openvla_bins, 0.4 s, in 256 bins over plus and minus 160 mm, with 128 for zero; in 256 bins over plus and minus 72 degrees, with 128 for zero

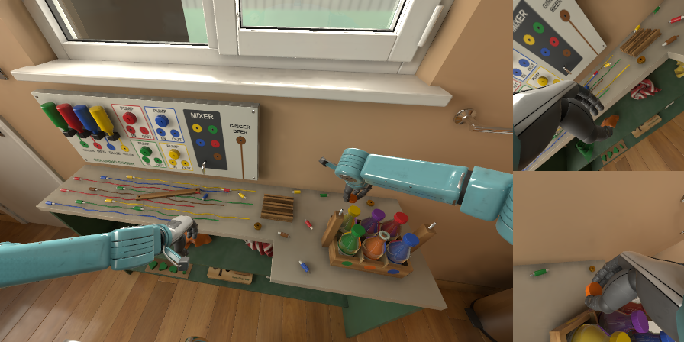R 320 85 649, 1 72 69, 88 -33 33, 26, tips 15 25 124, 21 66 125, 4 66 125. L -196 210 562, 0 73 68, -14 68 -72, 35, tips 15 -22 124, 21 -72 126, 4 -72 126. Base. Camera 640, 0 -72 -69

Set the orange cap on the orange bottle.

134 120 59 128 121 122 29 128 128 128 128 128 128 128 128 128 128 128 128 128 128 128 93 128 128 128 128 128 128 128 128 128 128 128 128
